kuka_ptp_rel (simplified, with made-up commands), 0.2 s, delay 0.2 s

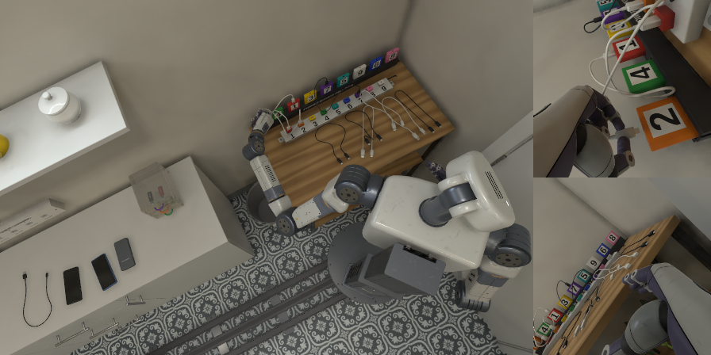R joints -25 12 -10 104 112 -45 -20, 346 -30 842, -3 100 2, 100 3 1, 96, tips 15 -12 123, 21 106 124, 4 106 125, -13 107 122, -28 104 102. L joints -30 25 66 100 87 -46 -120, 304 719 946, 52 75 -40, -84 55 -7, 2, tips 17 -34 107, 18 -57 109, 7 -45 64, -10 -43 58, -21 -41 53. Torso joints 723. Base. Camera -270 212 2256, 23 25 -94, 42 -90 -13

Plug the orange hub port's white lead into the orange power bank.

R: PTP_REL {A1 0.02, A2 -0.01, A3 -0.04, A4 0.00, A5 -0.05, A6 0.05, A7 0.02}
L: PTP_REL {A1 0.03, A2 0.06, A3 0.04, A4 -0.16, A5 0.08, A6 -0.07, A7 -0.10}
L: GRIP(0.5)
